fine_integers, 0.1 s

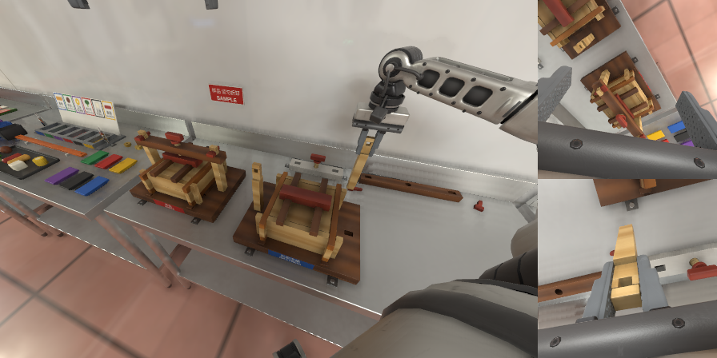R 403 -469 200, 0 0 -100, 70 71 0, 22. L 402 -38 504, 0 0 -100, 0 100 0, 110. Base. Head -25 42. Camera 116 -35 489, 67 -32 -67, -42 -91 0
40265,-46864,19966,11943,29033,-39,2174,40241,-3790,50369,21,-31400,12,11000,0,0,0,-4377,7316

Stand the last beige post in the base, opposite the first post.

35496,-44567,20162,11989,29092,7,0,40223,-3788,50375,21,-31412,8,11000,-3,-3,3,-4374,7315
